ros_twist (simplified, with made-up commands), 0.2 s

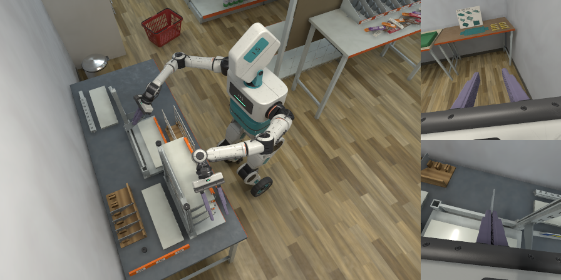R 669 -349 239, 62 -4 -79, -7 -100 0, 2. L 639 479 484, 21 86 -47, 97 -24 0, 54. Base. Camera 900 806 1709, -30 -45 -84, -82 57 -1

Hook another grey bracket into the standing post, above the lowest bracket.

right_twist: {linear: {x: 0.000, y: 0.002, z: 0.001}, angular: {x: 0.00, y: 0.00, z: 0.00}}
right_gripper: {position: 0.000}
left_twist: {linear: {x: 0.000, y: 0.000, z: 0.000}, angular: {x: 0.00, y: 0.00, z: 0.00}}
left_gripper: {position: 0.054}
cmd_vel: {linear: {x: -0.182, y: 0.005}, angular: {z: -0.36}}
